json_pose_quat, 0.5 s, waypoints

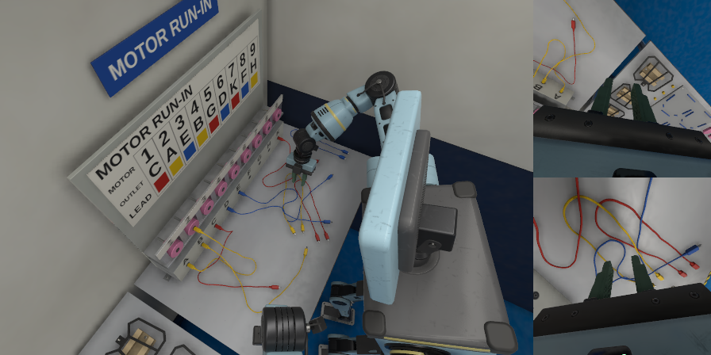R 343 -417 892, -1 21 -98, -95 31 7, 30. L 362 203 1144, 9 2 -100, -15 99 0, 30. Base. Camera 355 273 1910, 10 -56 -83, -99 -17 -1
{"right": {"position": [0.343, -0.417, 0.892], "rotation": [0.057, -0.580, 0.808, 0.086], "gripper": 0.030}, "left": {"position": [0.362, 0.203, 1.144], "rotation": [0.048, -0.073, 0.996, 0.005], "gripper": 0.030}, "base": [0.000, 0.000, 0.000]}

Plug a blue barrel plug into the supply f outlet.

{"right": {"position": [0.266, -0.530, 0.886], "rotation": [0.007, -0.828, 0.546, 0.127]}}
